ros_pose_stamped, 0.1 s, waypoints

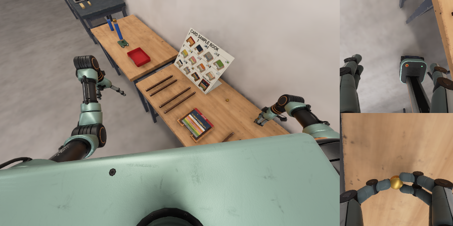R 340 -640 891, 0 0 -100, -73 68 0, 13, tips 0 -18 128, 12 13 130, -12 12 130. L 566 304 1021, 0 0 -100, 0 -100 0, 126, tips 0 75 145, 12 -74 147, -12 -74 147. Base. Camera 116 -9 1609, 44 -5 -90, -12 -99 0
right_pose: {position: {x: 0.3397, y: -0.6397, z: 0.8906}, orientation: {x: -0.400, y: 0.916, z: -0.002, w: 0.001}}
right_gripper: {position: 0.0132}
right_thumb: {thumb_x: 0.0000, thumb_y: -0.0177, thumb_z: 0.1285}
right_index: {index_x: 0.0115, index_y: 0.0128, index_z: 0.1304}
right_middle: {middle_x: -0.0115, middle_y: 0.0124, middle_z: 0.1301}
left_pose: {position: {x: 0.5658, y: 0.3037, z: 1.0214}, orientation: {x: -1.000, y: 0.000, z: 0.001, w: 0.000}}
left_gripper: {position: 0.1261}
left_thumb: {thumb_x: 0.0000, thumb_y: 0.0751, thumb_z: 0.1455}
left_index: {index_x: 0.0115, index_y: -0.0741, index_z: 0.1465}
left_middle: {middle_x: -0.0115, middle_y: -0.0741, middle_z: 0.1465}
base: {forward: 0.0000, left: 0.0000, turn_left: 0.000}

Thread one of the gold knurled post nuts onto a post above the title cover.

right_pose: {position: {x: 0.3444, y: -0.5999, z: 0.9106}, orientation: {x: -0.388, y: 0.922, z: 0.001, w: 0.000}}
right_gripper: {position: 0.0000}
right_thumb: {thumb_x: 0.0000, thumb_y: -0.0142, thumb_z: 0.1271}
right_index: {index_x: 0.0115, index_y: 0.0081, index_z: 0.1283}
right_middle: {middle_x: -0.0115, middle_y: 0.0093, middle_z: 0.1286}
left_pose: {position: {x: 0.5653, y: 0.3043, z: 1.0215}, orientation: {x: -1.000, y: 0.000, z: 0.000, w: 0.000}}
base: {forward: -0.0003, left: -0.0006, turn_left: 0.001}
